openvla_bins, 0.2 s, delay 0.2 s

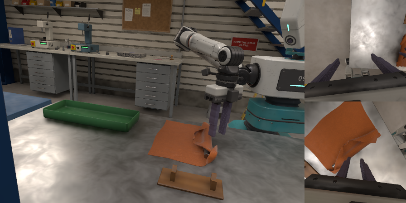R 227 105 719, -7 95 30, 87 -9 49, 38. L 593 -25 592, -7 95 30, -100 -8 2, 128. Base. Camera 354, 7 -95 -30

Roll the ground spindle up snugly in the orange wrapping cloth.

123 137 132 128 128 128 76 128 128 128 128 128 128 255 128 128 128
